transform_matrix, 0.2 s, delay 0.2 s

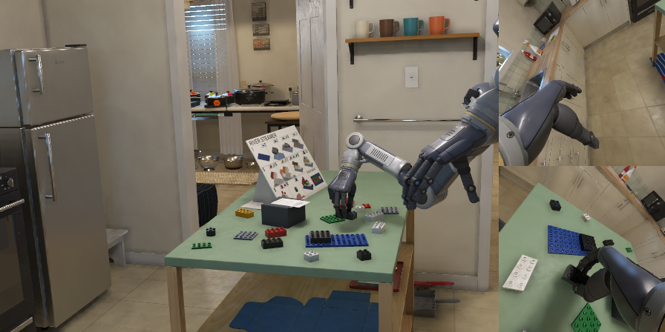R 420 -497 861, 1 -1 -100, 63 78 0, 25, tips 15 27 124, 24 67 125, 7 67 125, -10 43 56, -22 42 51. L 413 377 1136, 0 0 -100, -100 0 0, 96, tips 15 12 123, 21 -106 124, 4 -106 125, -13 -107 122, -28 -104 102. Base. Camera 777 1395 1426, -2 -98 -20, -100 3 -5
right matrix: -0.776 0.630 0.009 0.420 0.630 0.776 -0.009 -0.497 -0.012 -0.001 -1.000 0.861; gripper: 0.025; thumb: 0.015 0.027 0.124; index: 0.024 0.067 0.125; middle: 0.007 0.067 0.125; ring: -0.010 0.043 0.056; little: -0.022 0.042 0.051
left matrix: 0.000 -1.000 -0.004 0.413 -1.000 0.000 -0.001 0.377 0.001 0.004 -1.000 1.136; gripper: 0.096; thumb: 0.015 0.012 0.123; index: 0.021 -0.106 0.124; middle: 0.004 -0.106 0.125; ring: -0.013 -0.107 0.122; little: -0.028 -0.104 0.102
base: 0.000 0.000 0.000

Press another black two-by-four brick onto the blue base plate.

right matrix: -0.981 0.195 0.002 0.452 0.195 0.981 0.000 -0.406 -0.002 0.001 -1.000 0.862; gripper: 0.010; thumb: 0.020 0.065 0.107; index: 0.021 0.047 0.118; middle: 0.005 0.047 0.116; ring: -0.010 0.042 0.056; little: -0.021 0.042 0.051
left matrix: 0.000 -1.000 -0.003 0.413 -1.000 0.000 -0.003 0.377 0.003 0.003 -1.000 1.136
